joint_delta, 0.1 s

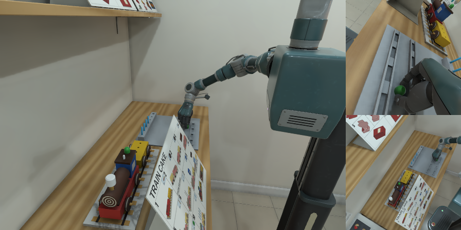R joints 64 64 -99 61 138 -64 -112, 465 -399 24, 0 0 -100, 6 100 0, 8, tips 15 30 124, 15 63 126, 6 44 72, -10 41 64, -21 39 58. Torso joints 794. Base. Camera 191 674 615, 29 -86 -43, -94 -33 3

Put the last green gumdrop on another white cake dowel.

R500500500500500500500492t500505499i500495499m500500498r500500498l500500499 B500500500
